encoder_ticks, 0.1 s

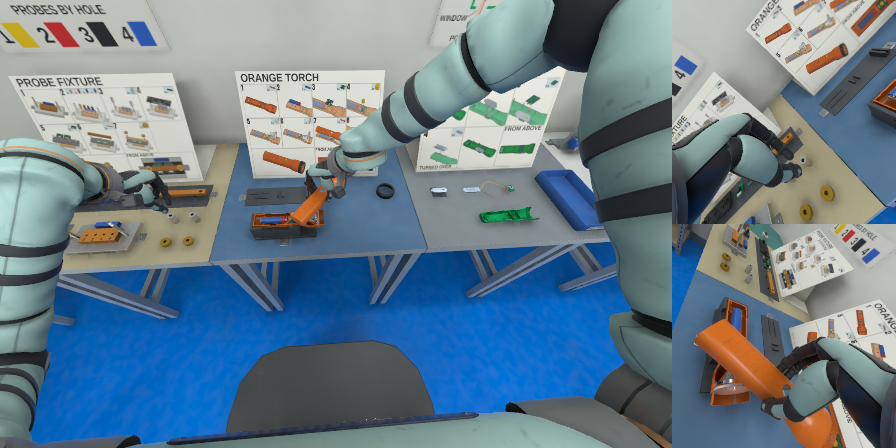R joints 127 29 -136 97 -126 4 -98, 520 6 920, 0 0 -100, 64 77 0, 33, tips 13 17 104, 19 61 105, 4 62 105. L joints 24 49 7 124 86 -121 68, 465 339 968, 0 0 -100, -100 0 0, 2, tips 13 -29 105, 13 -50 106, 5 -37 62. Torso joints 236. Base. Head -4 48. Camera 140 -3 1348, 56 -5 -83, -7 -100 1
3496,2379,499,3154,614,2088,936,33,13,17,104,19,61,105,4,62,105,2320,2604,2131,3459,3030,672,2817,2,13,-29,105,13,-50,106,5,-37,62,236,0,0,2048,2005,2598

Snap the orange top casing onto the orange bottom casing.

3473,2359,603,3180,582,2351,996,18,15,41,97,17,45,101,3,53,102,2320,2604,2132,3459,3030,673,2816,2,13,-29,105,13,-50,106,5,-36,62,236,0,0,2048,2005,2598
